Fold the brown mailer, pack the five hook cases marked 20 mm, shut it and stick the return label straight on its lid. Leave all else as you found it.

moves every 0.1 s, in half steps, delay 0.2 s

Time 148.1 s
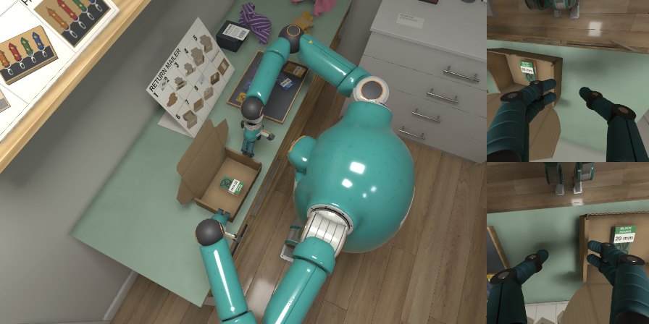C564 R500763401499600500452500412059t500462645i512538647m488537647e536697466 L469753315497595530457526414034t500526646i512475647m488475647e502707230

R541502598501514498500
R536502600501516498500
R533502604500516500500
R533502604502516501500
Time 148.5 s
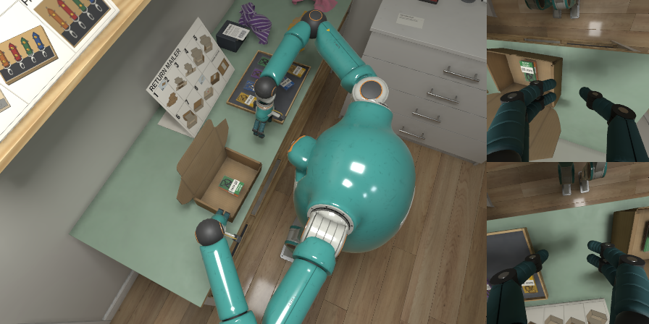C564 R512763424500600500445500417059t500462645i512538647m488537647e562695482 L469753315497595530457526414034t500526646i512475647m488475647e502707230

R531502603502514499500
R528502605501514498500e588484513
R528504607500516500500
R528504607500516500500
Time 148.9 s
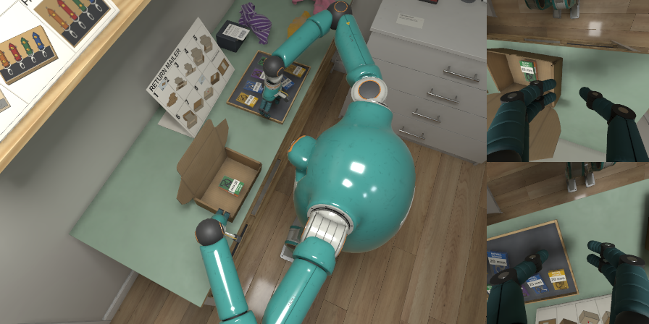C564 R519763444500600500437500423059t500462645i512538647m488537647e578694487 L469753316497595530457526414034t500526646i512475647m488475647e502707230

R528506605500516500500
R528504605502516501500
R529508603502512501500
R530514599500508500500
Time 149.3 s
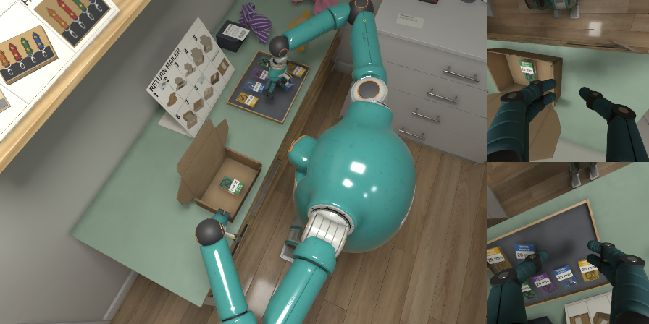C564 R526764471500600499427499432059t500462645i512538647m488537647e598692487 L469753316497595530457526414034t500526646i512475647m488475647e502706230

R530524597
R530536597
R522530572
R510514532
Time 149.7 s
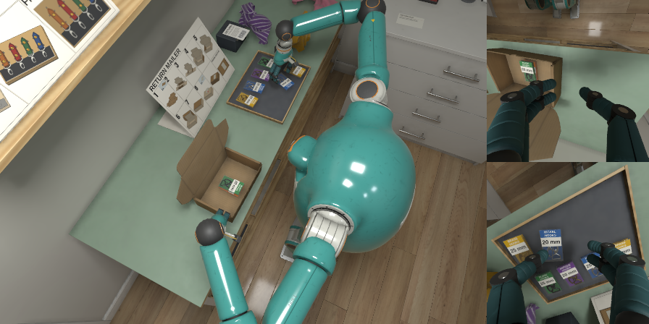C564 R533768492500600499423499436059t500462645i512538647m488537647e605692487 L469753315497595530457526414034t500526646i512475647m488475647e502706230

hold
hold
hold
hold
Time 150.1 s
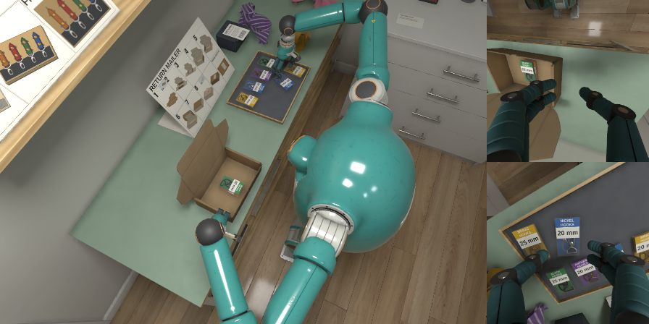C564 R535771499500600500423500436059t500461645i512538647m488537647e605693487 L469753315497595530457526414034t500526646i512475647m488475647e502706230

R500540500
R498578499e480520507
R500580500e478520507
R498556499
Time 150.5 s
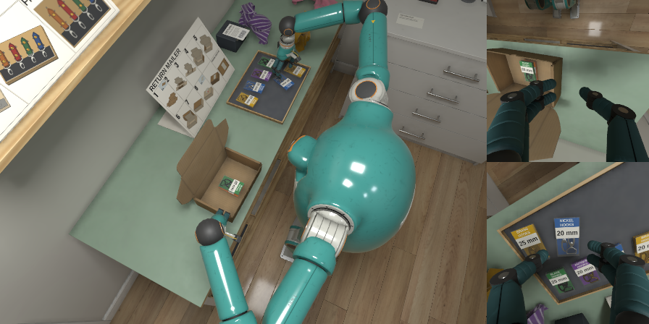C564 R535777499500600500423500436059t500461645i512538647m488537647e603695488 L469753315497595530457526414034t500526646i512475647m488475647e502706230

R500538500
R501526498
R502512501
R502508501
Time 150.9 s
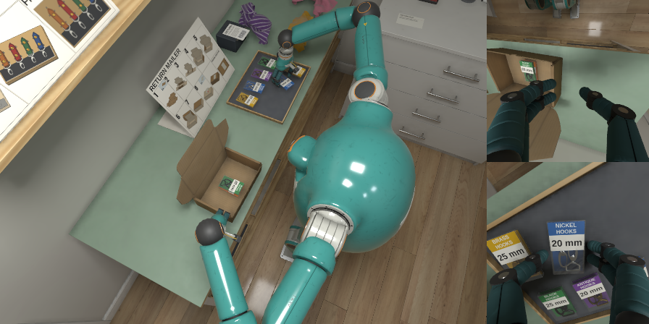C564 R535788499500600500424500436059t500461645i512537647m488537646e601698488 L469753315497595530457526414034t500526646i512475647m488475647e502706230

Rt500505500i500495500m500495500
R502508501
hold
Ri500495500
R502502501t500505500m500495500
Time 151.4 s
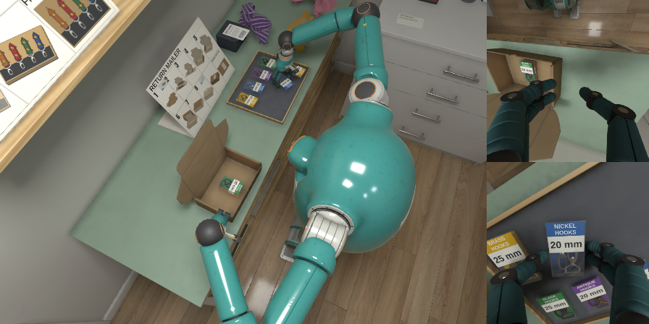C564 R535789499499600500424499435057t500462645i512536646m488536646e601698488 L469754315497595530457526414034t500526646i512475647m488475647e502706230

R502492501m500496500
R502480501t500514497i500490498m500490498
R499470502t500519495i500486497m500486497
R500476500
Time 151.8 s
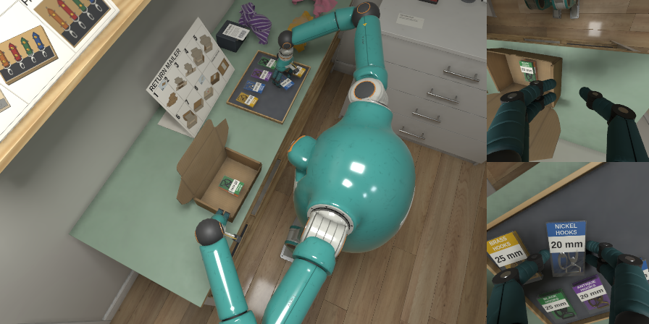C564 R535787499500600500424500436052t500465645i512534647m488534646e601698488 L469753316497595530457526413034t500526646i512475647m488475647e502706230

Rt500518496i500486498m500486498
R500498500t500517497
Rt500516497m500487498
Rt500515497i500487498
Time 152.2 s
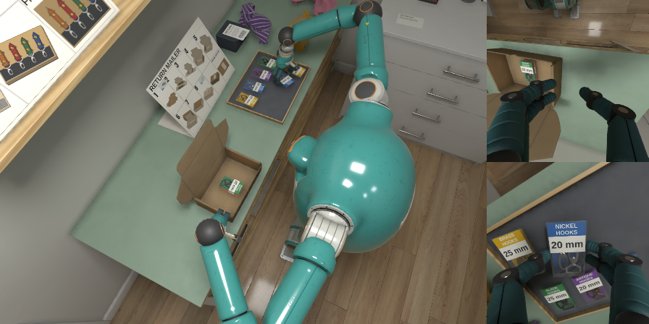C564 R535784499500600500424500436051t500466645i512534646m488534646e602697488 L469753315497595530457526414034t500526646i512475647m488475647e502706230

R495480486t500515497i500488498m500489498
R485444463500496500500t500514497i500489498
R475422444500492500500m500490498
R474424435501490498500t500513497
R473442429501490498500i500490498
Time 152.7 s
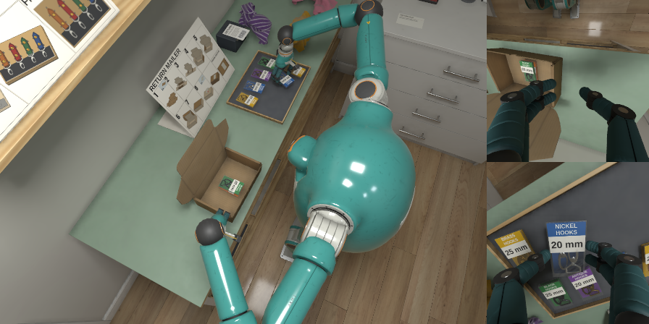C564 R533776494500600500425500434051t500466645i512533647m488533646e603694487 L469753316497595530457526414034t500526646i512475647m488475647e502706230

R473466423500490500500
R472482416500490500500
R472488410498488499500e456500503
R474492404498488499500e448498501
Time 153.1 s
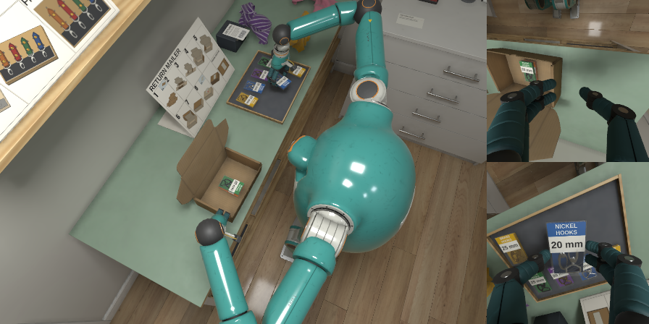C564 R527765478500600501430501429051t500465645i512534647m488533646e597692488 L469753316497595530457526413034t500526646i512475647m488475647e502706230

R475494400500488500500
R475492398500488500500
R476496396498490499500
R474494396498490499500
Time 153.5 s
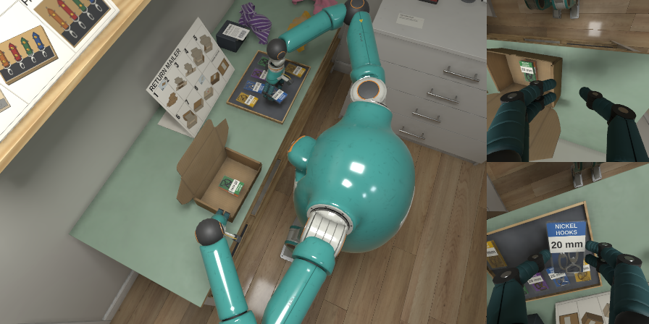C564 R521763457500600501437501423051t500465645i512534647m488533646e584693488 L469753315497595530457526413034t500526646i512475647m488475647e502707230

R472496395500488500500e409504478
R472498395500488500500e404502471
R469498397498488499500e402504462
R467500398498488499500
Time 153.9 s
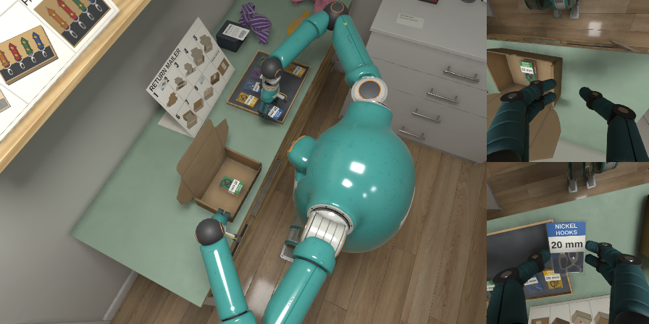C564 R514762434500600501444501417051t500465645i512534647m488533646e565694483 L469753316497595530457526413034t500526646i512475647m488475647e502706230

R464498402500488500500
R459500404500492500500
R452500409498496501500
R444500413
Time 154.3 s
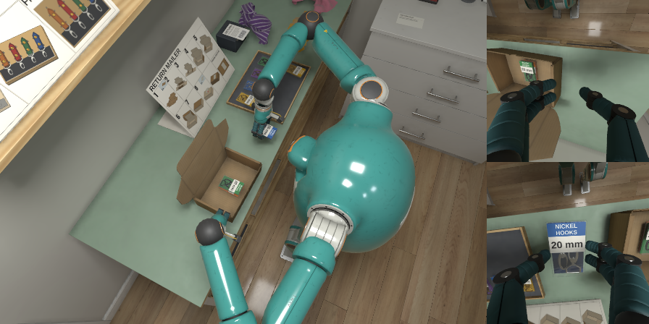C564 R506762412501600501451501413051t500465645i512534647m488533646e543696471 L469753316497595530457526413034t500526646i512475647m488475647e502706230

R437502415500498500500e427502423
R437506417e433502416
R438508413e441508416
R440510412e449512412
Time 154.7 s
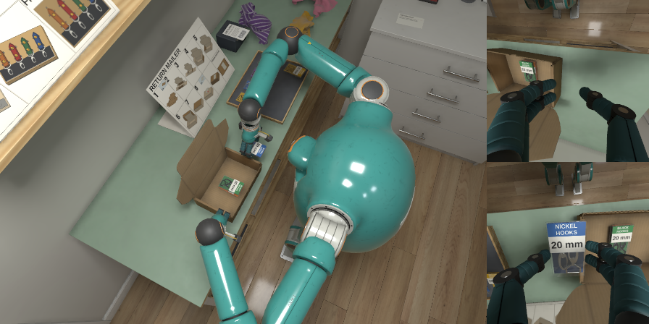C564 R495762395501600500452501412051t500465645i512534647m488533646e530697459 L469753316497595530457526413034t500526646i512475647m488475647e502706230

R445516411e454514409
R450524425
R457536450
R467554475
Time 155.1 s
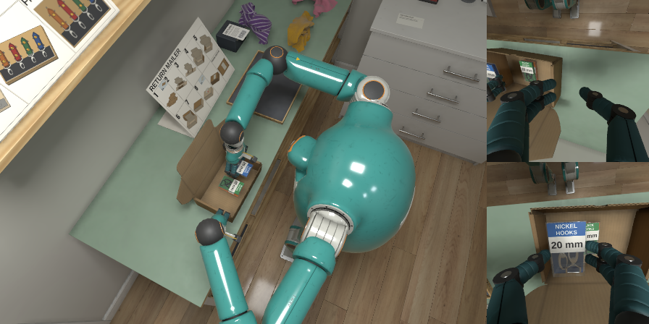C564 R482764376501600501452501412051t500465645i512534647m488533646e518699439 L469753316497595530457526413034t500526646i512475647m488475647e502706230

R476578490
R486572496
R494536498
hold
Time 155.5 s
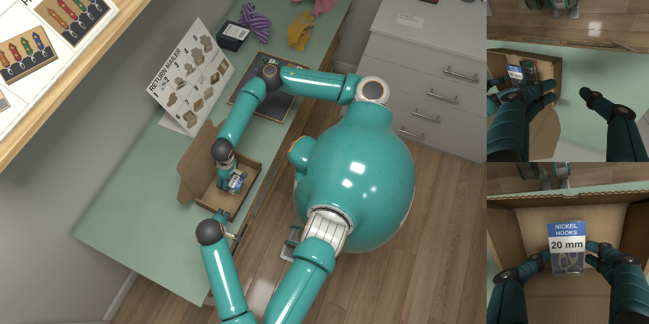C564 R474779368501600501452501412051t500465645i512534647m488533646e514710428 L469753316497595530457526413034t500526646i512475647m488475647e502706230

R501498502499500502500
R501500502
hold
R500504500
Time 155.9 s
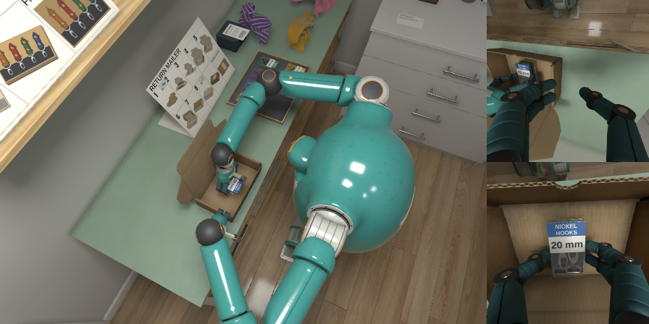C564 R474781368500600500452500412051t500465645i512534647m488533646e514710429 L469753315497595530457526414034t500526646i512475647m488475647e502706230

R500510500
R500516500
R500518500
R501514498
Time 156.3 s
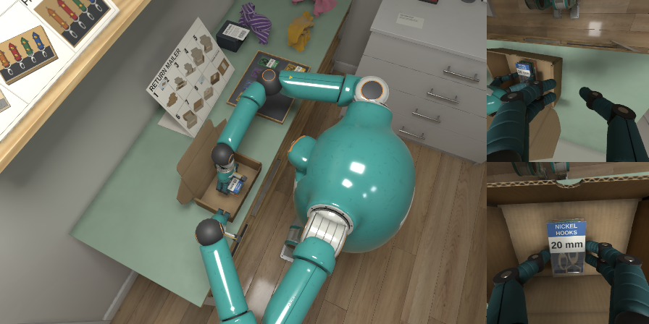C564 R473782369500600500452500412051t500465645i512534647m488533646e514711429 L469753315497595530457526413034t500526646i512475647m488475647e502706230

hold
R500504500t500507499i500495499m500495499
Rt500501500i500501500m500501500
Rt500499500i500502500m500502500
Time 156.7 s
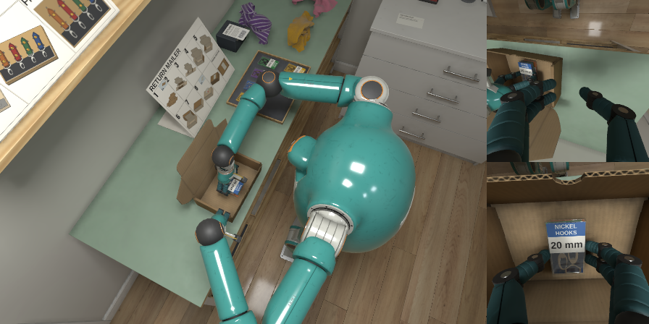C564 R473785368500600500452500412052t500465645i512533646m488533646e514712428 L469753315497595530457526413034t500526646i512475647m488475647e502706230

Rt500498500i500503500m500503500
Rt500497500i500503500m500503500
hold
Ri500502500
Rm500501500
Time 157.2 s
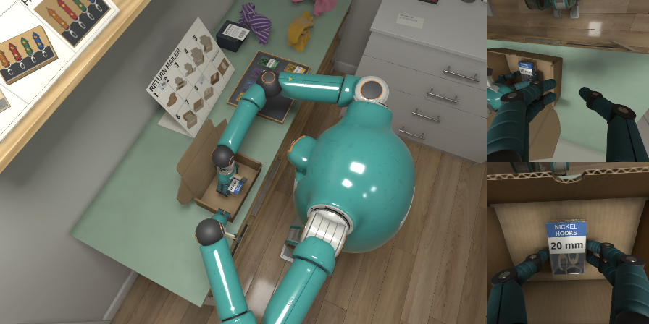C564 R473785368500600500452500412059t500461645i512537646m488537646e514713428 L469753315497595530457526413034t500526646i512475647m488475647e502706230

R500482500
R502450501e501464504
R512424503e503448513
R527416509e508448525
R538430527e515458543
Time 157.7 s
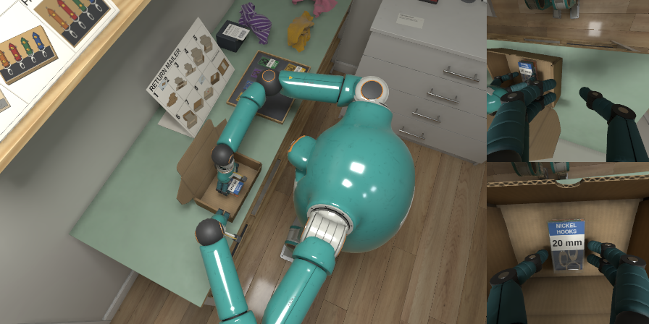C564 R474778369500600500452500412059t500461645i512538646m488537646e514706430 L469753316497595530457526414034t500526646i512475647m488475647e502706230

R545450555e528466567
R551470580e539478587
R557484591e548486593
R560492592e557490591
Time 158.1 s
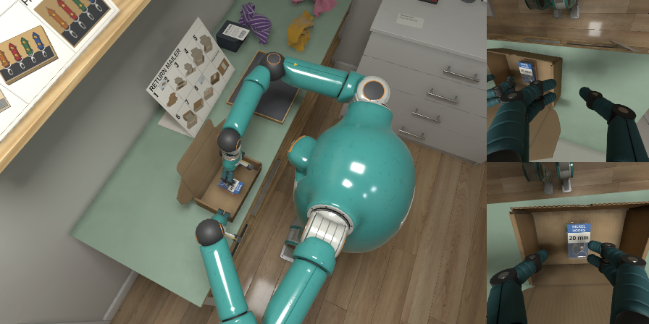C564 R481765374499600500452500412060t500461645i512538646m488537646e518699439 L469753315497595530457526414034t500526646i512475647m488475647e502706230

R568496586e562492587
R569498584
R563502585
R543500590
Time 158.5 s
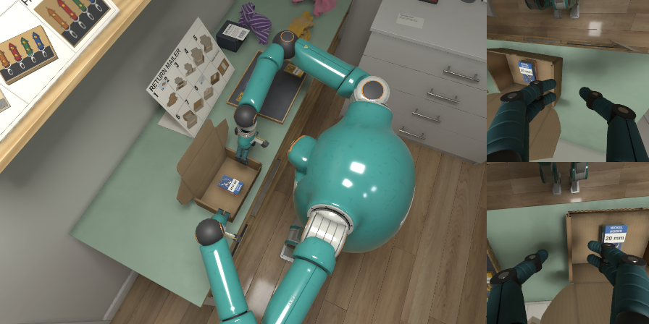C564 R495762394499600500452500412060t500461645i512538646m488537646e530697459 L469753316497595530457526414034t500526646i512475647m488475647e502706230

R516502595501502498500
R494502600
R483502605501502498500
R474502607e554496529
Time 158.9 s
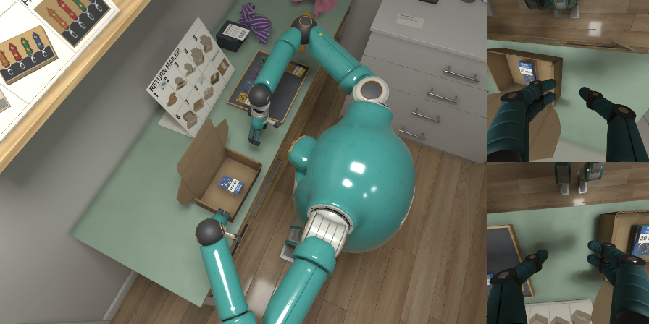C564 R505763416500600500452500412060t500461645i512538646m488537646e550697477 L469753316497595530457526414034t500526646i512475647m488475647e502706230

R470504606500502500500e544496522 Le498504499
R470506606
R468508607502502501500
R468504605
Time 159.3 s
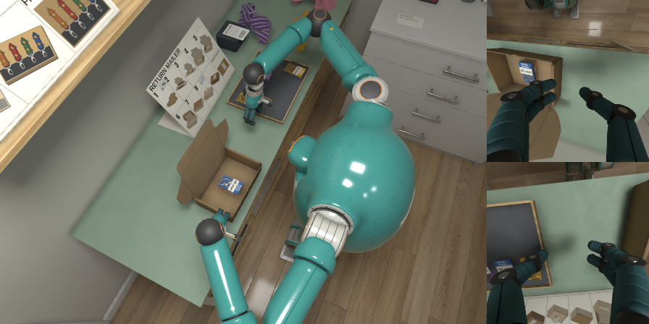C564 R499763440500600499451500413060t500461645i512538646m488537646e561697482 L469753315497595530457526414034t500526646i512475647m488475647e502707230

R471510602500502500500
R474522601
R476538597
R483540572
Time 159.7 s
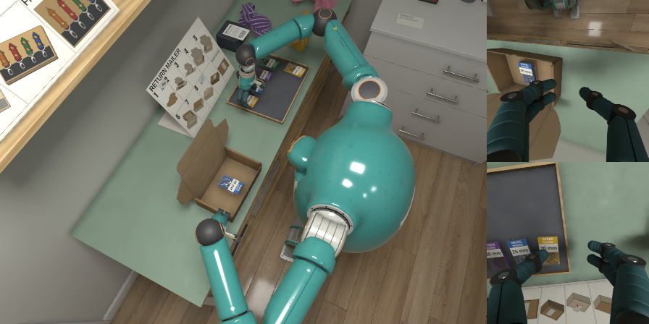C564 R493765463501600499449500414060t500461645i512538646m488537646e564700484 L469753315497595530457526414034t500526646i512475647m488475647e502707230

R493522533
hold
hold
hold
